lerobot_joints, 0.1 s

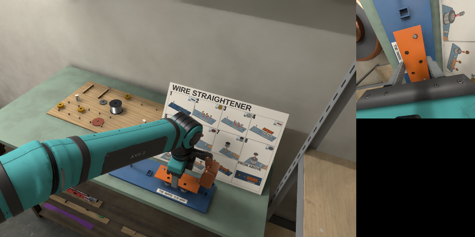R joints 45 -2 113 0 69 66, 448 -391 59, 0 0 -100, 93 -37 0, 56. Camera -41 -347 763, 74 -4 -67, 1 -100 7
{"j1.pos": 45.3, "j2.pos": -2.4, "j3.pos": 113.1, "j4.pos": 0.1, "j5.pos": 69.4, "j6.pos": 66.3, "grip.pos": 50}

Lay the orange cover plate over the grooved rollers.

{"j1.pos": 45.2, "j2.pos": -2.2, "j3.pos": 113.6, "j4.pos": 0.1, "j5.pos": 68.7, "j6.pos": 66.4, "grip.pos": 42}
